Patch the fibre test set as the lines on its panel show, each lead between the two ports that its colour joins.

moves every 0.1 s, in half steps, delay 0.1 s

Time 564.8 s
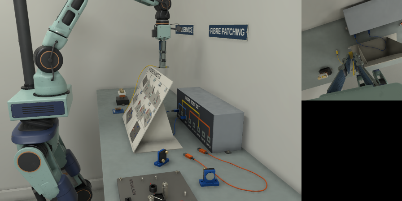C515 R518547587499600495517495402012e440454557

R523596451499498506500
R523596451499498506500
R523594451499498506500
R525596451497498508500
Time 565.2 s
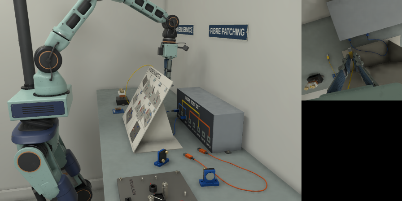C515 R523568576493600494519495402012e450460556

R525590455497498508500
R523582459497498508500
R518566466499498506500
R513548474498498504500e528536501
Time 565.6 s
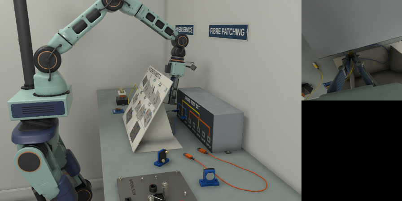C515 R528587566486599491521495402012e463472555

R508528485498500502500e517524504
R504512496500500502500e508512503
hold
hold
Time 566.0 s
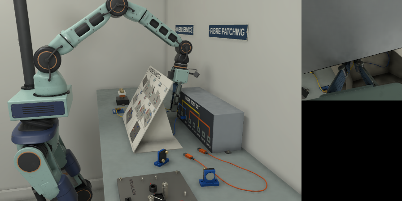C515 R530592563484598491522495403012e467478555

hold
R502506500501500492500
R504514502502500486500
R504516502504500483500
R504516502504500483500
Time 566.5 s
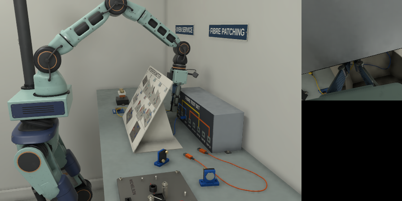C515 R530594563489599492522495403012e466476555

R502516502502500486500
R502514502503500488500
R504508500
R506502499500500498500
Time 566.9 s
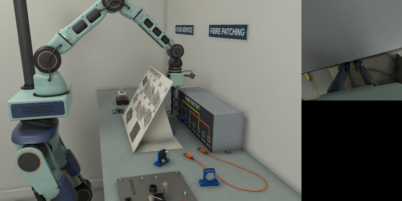C515 R531597564500600495521495402012e463473555

R508500503
R510500503
R512500503
R514500502
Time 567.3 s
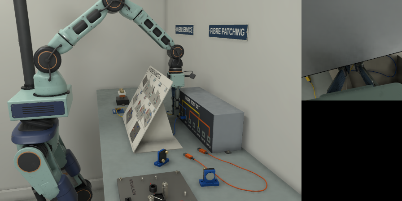C515 R532598564501600494521494402012e464473555

R521500504
R525500505
R529500507
R533500506
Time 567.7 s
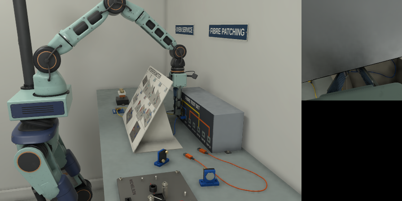C515 R534598564499600494521494402012e466476556

hold
hold
R517500504
R508500501
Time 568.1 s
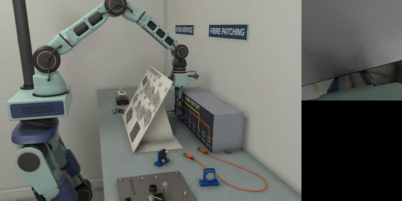C515 R535598565498600494521495402012e467477556

R502500500
R496500498
hold
hold
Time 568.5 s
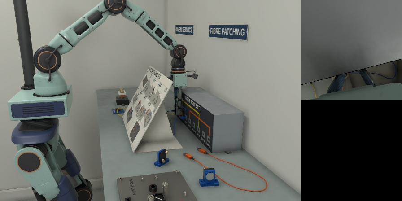C515 R535598564501600495521495402012e465475555

R496498500500500500520
hold
hold
R500500500
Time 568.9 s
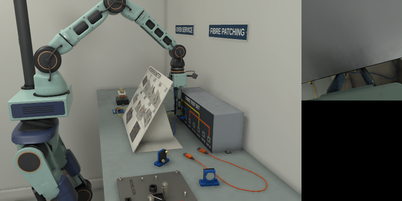C515 R535598564501600495521495402019e465474555

hold
hold
R500496500
R500482500
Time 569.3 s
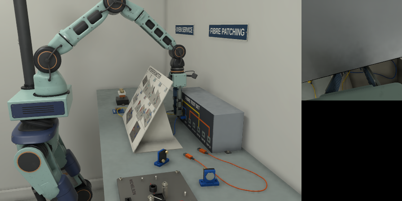C515 R535598564501600495521495402032e465474555

R498462504
R492442519
R484434538500502502500
R473438562502502502500
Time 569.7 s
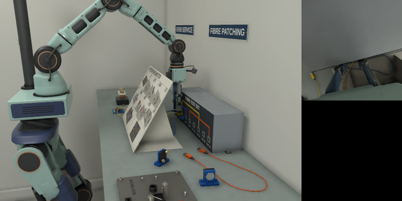C515 R534590566501600495521495402032e462471555

R463450579
R454470590502502500500
R448488593502502502500
R448504591502502502500
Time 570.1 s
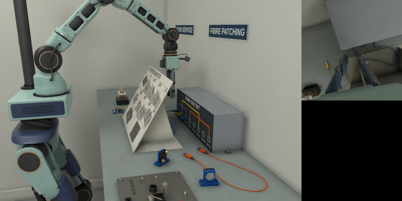C515 R526579582501600496520496402032e454465560

R448516591504502502500
R448530589504502502500
R451538584
R458538573502502500500
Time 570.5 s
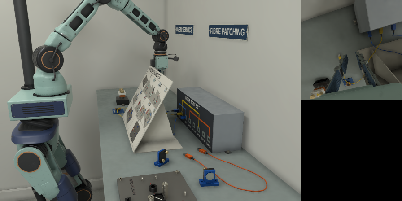C515 R515582602500600498518498402032e449465568

R463534565
R469526548502502502500
R480518533
R492508515502500500500
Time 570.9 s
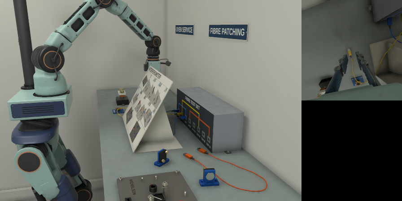C515 R506590616500600499517499401032e448468576

R496502504
hold
hold
R494514499
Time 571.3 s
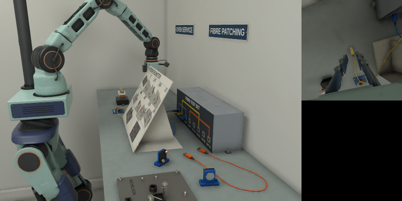C515 R505591618500600500517500401032e448468577

R488530497
R488546497
R492556497
R496552498
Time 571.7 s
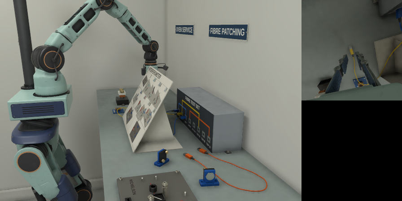C515 R503597618500600500517500401032e449470578

R498540500
R500528500
R500520500
hold
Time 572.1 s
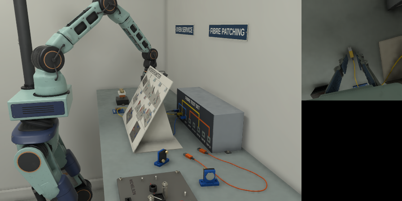C515 R502606617500600499517500401032e452475581

R500502500
R500500498500500500468
hold
R500500500
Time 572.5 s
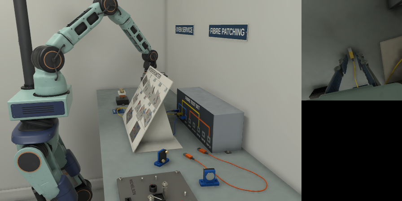C515 R502607617500600500517500401031e452475581

hold
hold
hold
hold
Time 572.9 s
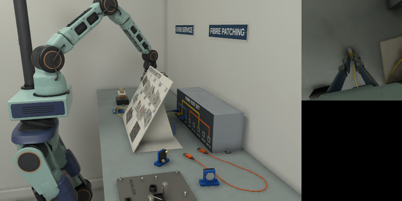C515 R502607617500600500517500401012e452475581

hold
R500480500
R500458500500498500500
R496432498500496500500
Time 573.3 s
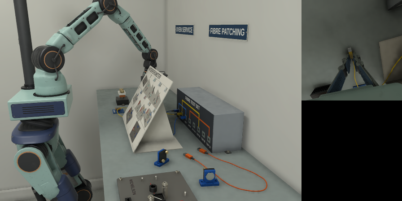C515 R502604617500600500517500401012e451474580

R489414495500496502500
R485400494500496504500
R483396490498494504500
R488396481498494504500
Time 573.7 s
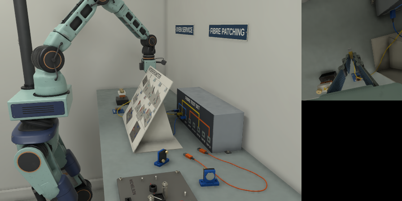C515 R500585616499600500520501402012e445465574

R499398474498494504500
R517418460498494504500
R536440446497496506500
R552464432
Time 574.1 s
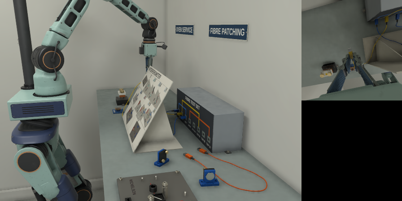C515 R501565609497600499525500403012e438456566

R561484418
R558498407
R547506402500502498500
R541512399500504498500
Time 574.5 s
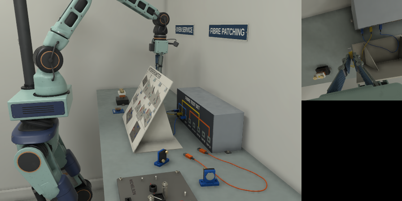C515 R514562591495600499525500403012e443457560

R536518397500506500500
R534524397498506502500
R533528400498504502500
R533532402498502502500
